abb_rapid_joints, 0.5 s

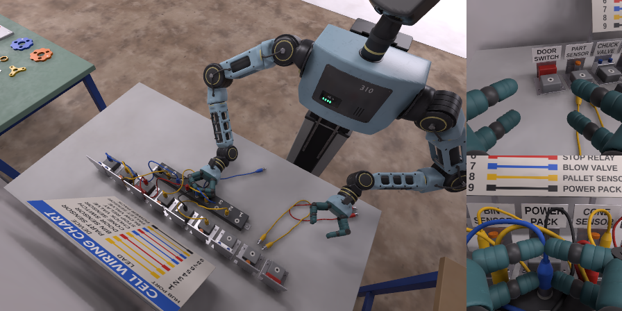R joints 28 57 -83 92 109 61 48, 531 -302 72, 100 -1 0, -1 -100 2, 0, tips 19 -7 108, 19 7 107, -19 13 108, -19 -12 108. L joints -9 48 -45 131 133 46 -13, 436 129 143, 94 -21 -26, -22 -98 0, 48, tips 19 32 116, 19 -32 116, -19 -32 116, -19 32 115. Torso joints 770. Base. Camera 806 -29 930, -49 -24 -84, -52 85 6
T_ROB_R: MoveAbsJ [28.0,56.6,-83.0,91.5,108.8,61.2,47.7], vmax, fine, tool0;
T_ROB_R: g_MoveTo 0.0;
T_ROB_R: Set_thumb [18.6,-7.1,107.7];
T_ROB_R: Set_index [18.6,7.4,107.2];
T_ROB_R: Set_middle [-18.6,12.8,107.7];
T_ROB_R: Set_ring [-18.6,-11.6,107.6];
T_ROB_L: MoveAbsJ [-9.4,47.5,-44.8,131.1,133.2,46.2,-12.6], vmax, fine, tool0;
T_ROB_L: g_MoveTo 47.6;
T_ROB_L: Set_thumb [18.6,31.9,115.5];
T_ROB_L: Set_index [18.6,-31.9,115.5];
T_ROB_L: Set_middle [-18.6,-32.3,115.8];
T_ROB_L: Set_ring [-18.6,31.6,115.2];
Set_torso [770.4];
Set_base [0.0,0.0,0.0];

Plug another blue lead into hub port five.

T_ROB_R: MoveAbsJ [27.8,56.5,-83.0,91.5,108.7,61.1,47.9], vmax, fine, tool0;
T_ROB_R: Set_thumb [18.6,2.2,100.5];
T_ROB_R: Set_index [18.6,-6.5,95.6];
T_ROB_R: Set_middle [-18.6,-2.4,96.1];
T_ROB_R: Set_ring [-18.6,2.9,96.1];
T_ROB_L: MoveAbsJ [-9.2,47.5,-44.8,131.2,133.5,46.3,-12.8], vmax, fine, tool0;
T_ROB_L: g_MoveTo 47.9;
T_ROB_L: Set_thumb [18.6,31.7,115.5];
T_ROB_L: Set_index [18.6,-32.5,115.9];
T_ROB_L: Set_middle [-18.6,-32.1,115.1];
T_ROB_L: Set_ring [-18.6,33.1,115.4];
Set_base [0.0,0.1,0.0];
